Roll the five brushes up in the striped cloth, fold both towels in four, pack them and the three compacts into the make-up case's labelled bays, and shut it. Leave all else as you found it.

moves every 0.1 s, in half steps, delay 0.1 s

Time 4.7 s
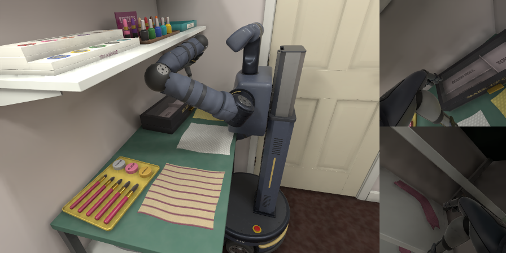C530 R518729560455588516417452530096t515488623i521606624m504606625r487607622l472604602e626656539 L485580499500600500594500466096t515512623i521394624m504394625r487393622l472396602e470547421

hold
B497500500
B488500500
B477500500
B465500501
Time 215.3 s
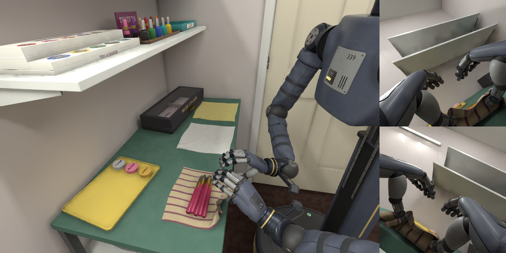C530 R526622382408537493463407498072t515503625i521590626m504590625r487591622l472590608e595609464 L519619364433537564527593474080t515501624i521406625m504406625r487405622l472405607e591573277

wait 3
R501502501500500497500t500501500m500498500r500499500l500498501 L500504500499498499500t500497500i500501500m500502500r500501500l500501501
R500504503501502496500t500505500i500496500m500495500r500496500l500492501 L501506499496498496500t500493500i500505500m500505500r500504500l501504502
R501506504501502496500l500493501 L503508500496498496500
R501506504500502494500m500495500r500496500 L500506500496498496500t500494500i500505500m500505500r500504500
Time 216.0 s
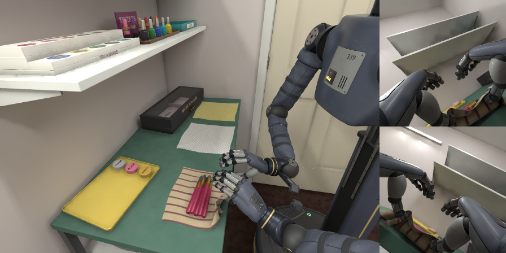C530 R526623383408539494461408497068t515505625i521589626m504587625r487589622l473585610e595609464 L519620363433540563529592473073t515497624i521408625m504409625r487408622l472407608e591573277

R501506504500502494500t500504500i500496500m500495500r500495500l500497500 L501506501496500496500t500494500i500505500m500505500r500504500l500505501
R501506504500504494500t500504500i500496500m500495500l500497500 L500506500494500494500t500494500i500505500m500505500r500504500l500504500
R504506504500504494500t500504500i500496500m500495500r500495500l500497500 L500506500494498494500t500495500i500505500m500505500r500504500l499503500
R504504504500502494500t500504500i500496500m500495500r500495500l500497500 L500506500496498496500t500495500i500505500m500505500r500505500l499499499
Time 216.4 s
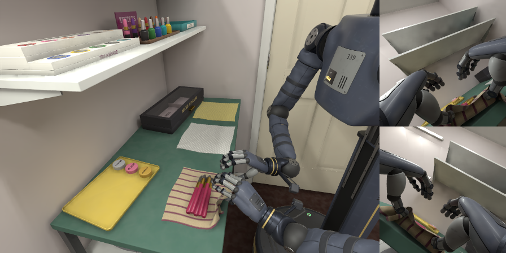C530 R526624383410543496457410498057t515510625i521584626m504581626r487583622l472581610e596609464 L519622363435545561533590470060t515490624i521415625m504415625r487412622l474416611e592572277

R503506503500502494500t500504500i500495500m500495500r500495500l500497500 L503506500496498496500t500496500i500505500m500505500r500505500l499497498
R501506504500502494500t500504500m500495500r500495500l500497500 L503506500496498496500t500496500i500505500m500505500r500505500l499496498
R503504503501502496500t500504500i500495500m500495500r500495500l500497500 L501506499496498496500t500496500i500505500m500505500r500505500l499492498
R503504503501502496500t500504500i500495500m500495500r500495500l500497500 L501506499496498496500t500496500i500505500m500505500r500505500
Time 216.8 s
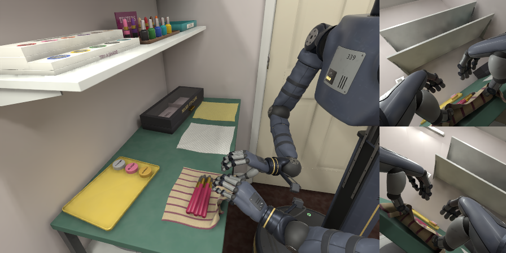C530 R527626384412547497453412499047t515514625i521579626m504575626r487577622l472577610e598610464 L520623363435548559536588468050t515485624i521420625m504421625r488418622l473418611e592571276

R501506504500504494500t500504500i500494500m500494500r500494500l500496500 L500506500494498494500i500505500m500505500r500505500
R503506506500504494500t500505500i500494500m500494500r500494500 L500506500494498494500t500496500i500505500m500505500r500505500
R504504504499502496500t500505500i500494500m500494500r500494500l500496500 L503504500496498496500i500505500m500505500r500505500
R504506504500502494500t500505500i500494500m500494500r500494500l500496500 L503504500497498494500t500497500i500505500m500505500r500506500
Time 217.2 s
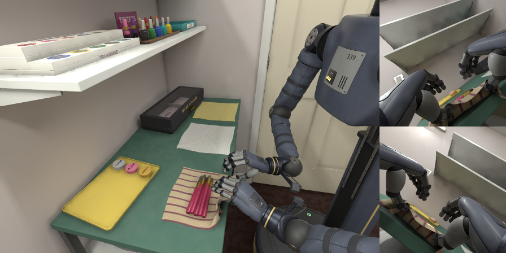C530 R528627385413550499450413500036t515519625i521572626m504568626r487570622l472573610e599610464 L520625363436553556540585465039t515481624i521427625m504427625r488424622l472410609e593571276

R504506504500502494500t500505500i500494500m500494500r500494500l500496500 L501506499497500494500t500497500i500505500m500505500r500506500
R504504504500502494500t500505500i500494500m500494500r500494500l500495500 L501506499496500496500t500497500i500505500m500505500r500506500
R503504503500502494500t500505500i500494500m500494500r500494500l500495500 L501506499496498496500t500497500i500505500m500505500r500506500
R503506503500502494500t500505500i500494500m500494500r500494500l500494500 L503506500494498494500t500497500i500505500m500505500r500506500
